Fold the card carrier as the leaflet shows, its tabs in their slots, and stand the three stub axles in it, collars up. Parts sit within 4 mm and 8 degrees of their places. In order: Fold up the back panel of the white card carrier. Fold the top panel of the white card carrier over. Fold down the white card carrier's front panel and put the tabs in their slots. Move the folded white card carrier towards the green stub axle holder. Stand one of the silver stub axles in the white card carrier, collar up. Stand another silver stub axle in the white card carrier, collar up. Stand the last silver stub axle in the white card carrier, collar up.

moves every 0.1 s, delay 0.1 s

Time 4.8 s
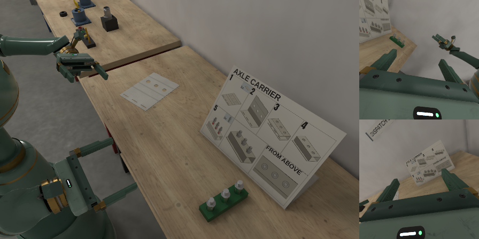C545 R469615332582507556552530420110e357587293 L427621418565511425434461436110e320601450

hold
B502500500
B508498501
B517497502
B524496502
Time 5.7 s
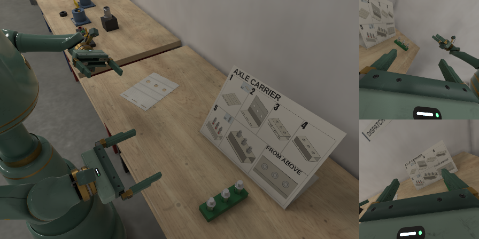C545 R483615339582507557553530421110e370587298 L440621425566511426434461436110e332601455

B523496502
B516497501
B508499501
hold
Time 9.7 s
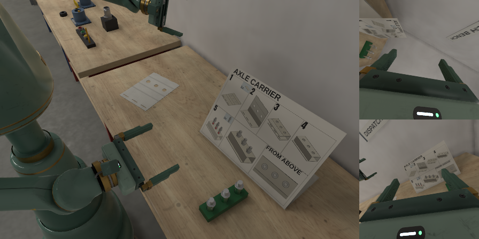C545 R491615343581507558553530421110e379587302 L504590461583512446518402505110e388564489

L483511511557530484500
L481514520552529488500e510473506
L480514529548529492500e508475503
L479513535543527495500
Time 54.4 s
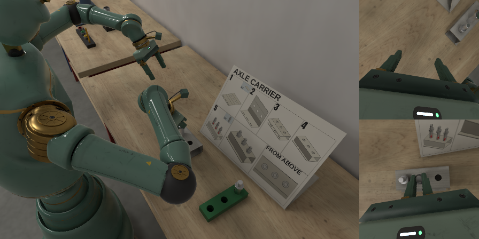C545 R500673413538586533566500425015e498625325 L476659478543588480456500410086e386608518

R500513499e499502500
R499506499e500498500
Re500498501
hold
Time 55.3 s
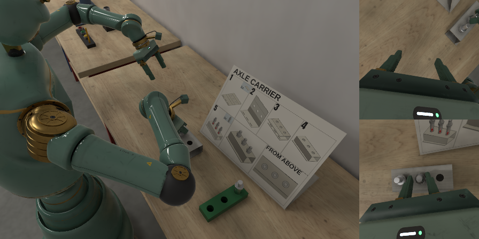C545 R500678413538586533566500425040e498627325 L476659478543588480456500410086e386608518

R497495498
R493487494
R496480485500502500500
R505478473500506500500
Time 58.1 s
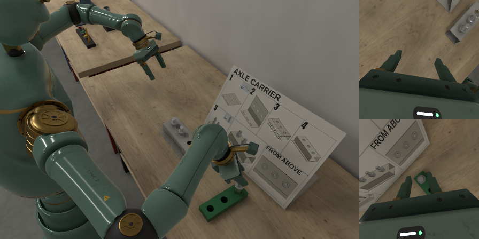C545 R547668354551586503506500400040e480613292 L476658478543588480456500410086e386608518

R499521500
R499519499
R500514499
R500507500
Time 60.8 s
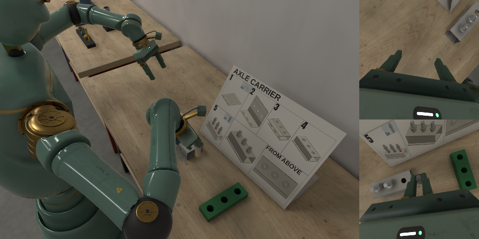C545 R512663386546585525548500412015e486615298 L476658478543588480456500410086e386608518

R482500516501493500500
hold
hold
R500499500
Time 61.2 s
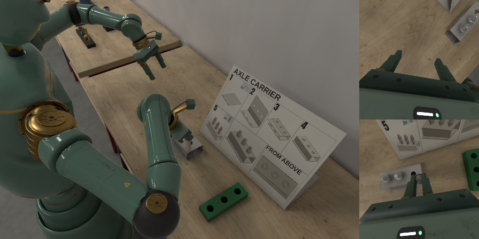C545 R506663391544585529555500417015e489617303 L476658477543588480456500410086e386608518

hold
hold
hold
R500500504
R501500510
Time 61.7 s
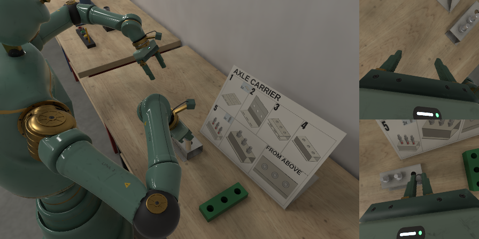C545 R506663392544585529555500416015e489617303 L476658477543588480456500410086e386608518

R502501517
R502501520499501500500
R502500518
R502500513
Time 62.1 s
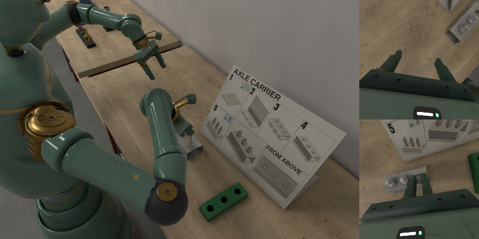C545 R507664399544585528554500416015e493619310 L476659478543588480456500410086e386608518

R500504507
R500507502
R499508500
R499508499
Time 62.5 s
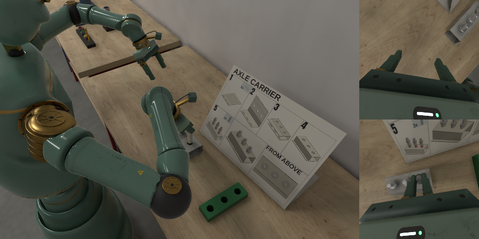C545 R508666401544585528554500416015e495621315 L476658478543588480456500410086e386608518

R499510499
R500512500
R500516500e499503500
R499520500e500501500
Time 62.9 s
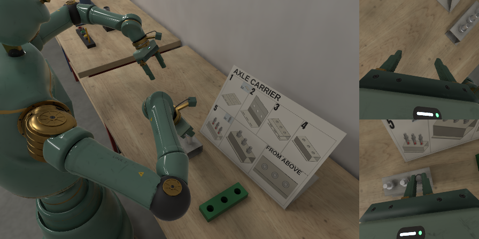C545 R508671401544585528554500416015e495623314 L476658478543588480456500410086e386608518

R499517500e501499500
R499513499e501497501
R500506499e501495500
hold
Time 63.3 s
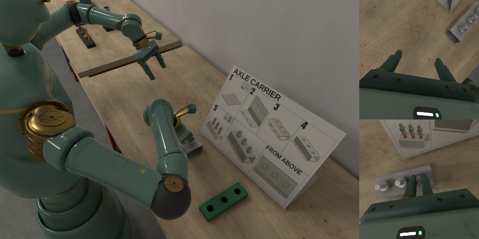C545 R508678401544585528554500416015e495622315 L476658478543588480456500410086e386608518

hold
hold
R500500500500500500525
hold
hold
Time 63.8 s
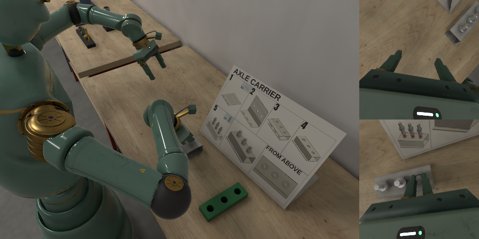C545 R508678401544585528554500416017e495622315 L476658478543588480456500410086e386608518

hold
R499498500
R498491499
R497483496
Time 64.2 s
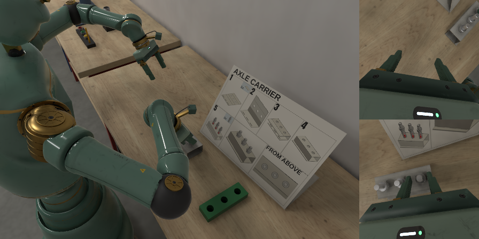C545 R508677401544585528554500416040e495622315 L476659478543588480456500410086e386608518

R498474488
R501467479
R505467468
R509471461
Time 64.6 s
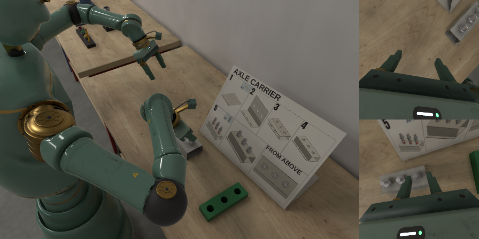C545 R508666395544585528554500416040e493617309 L476659478543588480456500410086e386608518

R511474459
R510475461
R507481470
R505487480
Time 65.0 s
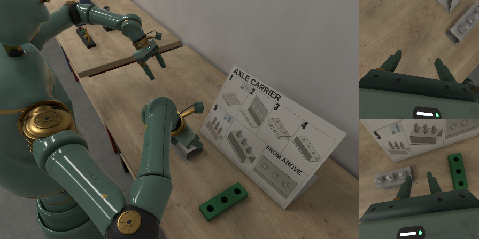C545 R512655379544585529554500416040e481611292 L476658477543588480456500410086e386608518

R503493490
R501498496
hold
hold
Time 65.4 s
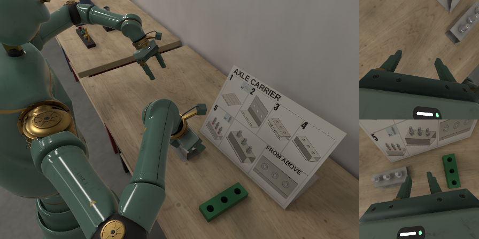C545 R513653375544585529554500416040e476609288 L476659478543588480456500410086e386608518

hold
hold
hold
hold
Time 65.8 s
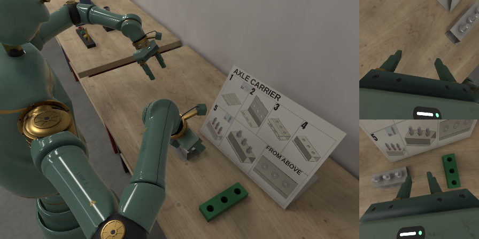C545 R513653375544585528554500416040e476609288 L476658478543588480456500410086e386608518

hold
hold
hold
hold
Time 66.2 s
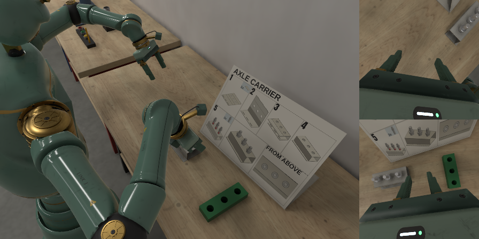C545 R513653375544585528554500416040e476609288 L476658478543588480456500410086e386608518

done
